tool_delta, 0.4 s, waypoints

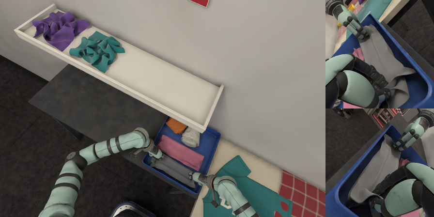R 267 937 77, -4 100 1, -84 -4 53, 0, tips 13 35 103, 16 48 105, 3 48 104. L 71 937 186, 3 100 -1, -93 3 37, 0, tips 14 -37 102, 18 -47 105, 4 -48 104. Base. Camera 1776, 10 89 45, 99 -12 0

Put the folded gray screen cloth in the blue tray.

R500499515500500501500t502513495i500488495m500496498 L500501515500500499500t501487494i499511494m500503498 B500500500
